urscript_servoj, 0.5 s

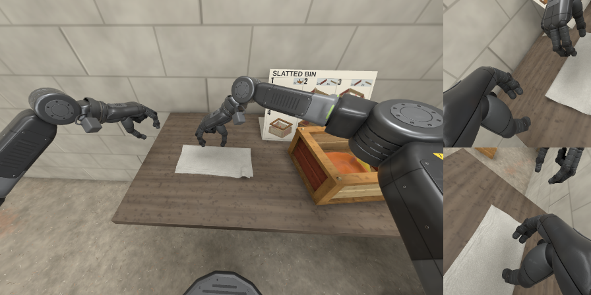R joints 108 14 -96 71 120 -57 -37, 557 60 98, 0 0 -100, 7 100 0, 55, tips 15 12 124, 24 82 125, 7 82 125, -10 40 66, -21 39 60. L joints 63 62 -32 105 84 -63 -5, 555 278 151, 24 -18 -95, -76 57 -30, 40, tips 15 -19 124, 24 -74 125, 7 -74 125, -10 -41 66, -21 -39 59. Torso joints 183. Base. Head 3 35. Camera 163 7 468, 71 4 -70, 5 -100 -1
servoj([1.8775, 0.2513, -1.6823, 1.2357, 2.0899, -0.9995, -0.6413]) # right
rq_move(108) # right
set_thumb([0.015, 0.012, 0.124]) # right
set_index([0.024, 0.082, 0.125]) # right
set_middle([0.007, 0.082, 0.125]) # right
set_ring([-0.010, 0.040, 0.066]) # right
set_little([-0.021, 0.039, 0.060]) # right
servoj([1.0957, 1.0895, -0.5579, 1.8351, 1.4662, -1.1043, -0.0920]) # left
rq_move(149) # left
set_thumb([0.015, -0.019, 0.124]) # left
set_index([0.024, -0.074, 0.125]) # left
set_middle([0.007, -0.074, 0.125]) # left
set_ring([-0.010, -0.041, 0.066]) # left
set_little([-0.021, -0.039, 0.059]) # left
set_torso([0.183])
set_base([0.000, 0.000, 0.0000])
set_head([0.0498, 0.6181])

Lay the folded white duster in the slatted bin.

servoj([1.7805, 0.2412, -1.7156, 1.2234, 2.0690, -0.9334, -0.7100]) # right
rq_move(109) # right
servoj([1.0951, 1.0899, -0.5578, 1.8357, 1.4658, -1.1035, -0.0916]) # left
rq_move(148) # left
set_ring([-0.010, -0.040, 0.066]) # left
set_head([0.0522, 0.6174])
